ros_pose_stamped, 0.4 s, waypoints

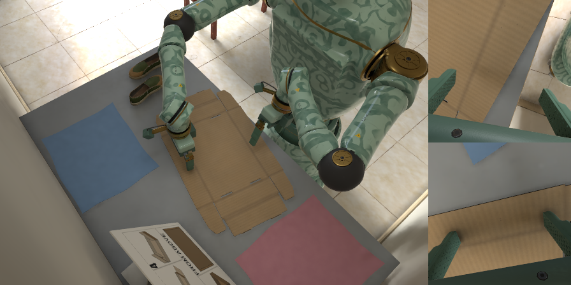R 580 -40 18, -2 -1 -100, -18 -98 2, 110. L 344 78 44, 29 1 -96, -96 -3 -29, 110. Base. Camera 830 430 926, -33 -41 -85, -80 60 2
right_pose: {position: {x: 0.5804, y: -0.0397, z: 0.0175}, orientation: {x: 0.996, y: -0.092, z: -0.008, w: 0.007}}
right_gripper: {position: 0.1100}
left_pose: {position: {x: 0.3442, y: 0.0782, z: 0.0438}, orientation: {x: -0.712, y: 0.687, z: -0.102, w: 0.107}}
left_gripper: {position: 0.1099}
base: {forward: 0.0000, left: 0.0000, turn_left: 0.000}

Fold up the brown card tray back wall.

right_pose: {position: {x: 0.5804, y: -0.0395, z: 0.0143}, orientation: {x: 0.995, y: -0.094, z: -0.010, w: 0.008}}
left_pose: {position: {x: 0.3441, y: 0.0783, z: 0.0437}, orientation: {x: -0.712, y: 0.687, z: -0.102, w: 0.107}}
base: {forward: 0.0002, left: 0.0000, turn_left: 0.000}
